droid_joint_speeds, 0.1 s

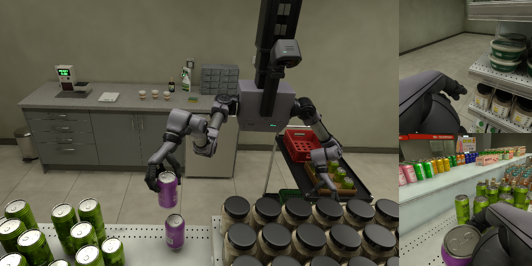R joints 76 16 66 -2 -92 59, 726 -442 1478, 54 31 -79, 50 -87 0, 57, tips 15 11 124, 24 82 126, 5 84 125, -12 43 56, -28 40 51. L joints -6 42 139 -163 83 -92, 426 254 1136, 41 -38 -83, -67 -74 1, 96, tips 15 12 123, 26 -105 124, 5 -106 125, -16 -106 122, -40 -102 103. Torso joints 622. Base. Camera 1357 -347 2060, -85 0 -52, -2 100 4

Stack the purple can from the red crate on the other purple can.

[0.18, -0.22, -0.58, -0.22, 0.39, 0.11, 0.56, 0.000, 0.000, 0.000, 0.000, 0.000, 0.000, 0.000, 0.000, 0.000, 0.000, 0.000, 0.000, 0.000, 0.000, 0.000, 0.00, 0.00, 0.00, 0.00, 0.00, 0.00, 0.00, 0.000, 0.000, 0.000, 0.000, 0.000, 0.000, 0.000, 0.000, 0.000, 0.000, 0.000, 0.000, 0.000, 0.000, 0.000, 0.000, 0.000, 0.000, 0.00]
